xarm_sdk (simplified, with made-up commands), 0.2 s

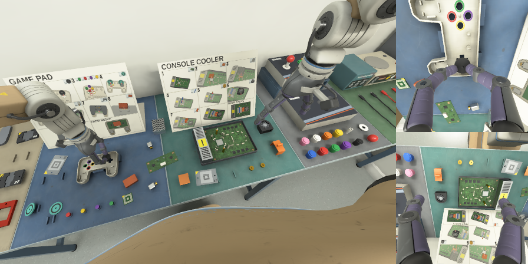R 307 -326 270, 0 0 -100, 0 100 0, 126, tips 0 -74 146, 0 74 147. L 432 272 57, 0 0 -100, 100 0 0, 14, tips 0 15 146, 0 -16 146. Base. Camera 85 -18 629, 53 -14 -84, -25 -97 0
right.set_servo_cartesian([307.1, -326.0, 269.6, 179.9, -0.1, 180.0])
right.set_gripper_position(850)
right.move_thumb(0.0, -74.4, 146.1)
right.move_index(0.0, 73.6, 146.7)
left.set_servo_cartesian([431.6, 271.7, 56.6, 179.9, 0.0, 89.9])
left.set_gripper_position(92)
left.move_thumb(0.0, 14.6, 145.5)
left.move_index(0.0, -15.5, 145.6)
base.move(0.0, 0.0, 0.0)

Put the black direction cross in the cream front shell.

left.set_servo_cartesian([430.7, 270.8, 46.3, 179.9, 0.1, 89.9])
left.set_gripper_position(0)
left.move_thumb(0.0, 6.7, 142.0)
left.move_index(0.0, -2.6, 140.7)
base.move(0.0, -0.2, 0.0)
